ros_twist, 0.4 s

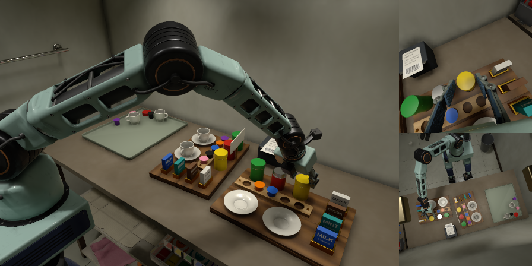R 629 -426 882, 56 -11 -82, -19 -98 0, 58. Base. Camera -110 -559 1424, 71 52 -49, 58 -81 -1

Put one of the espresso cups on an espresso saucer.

twist: {linear: {x: 0.000, y: 0.000, z: 0.018}, angular: {x: 0.00, y: 0.00, z: 0.00}}
gripper: {position: 0.058}
cmd_vel: {linear: {x: 0.000, y: 0.000}, angular: {z: 0.000}}
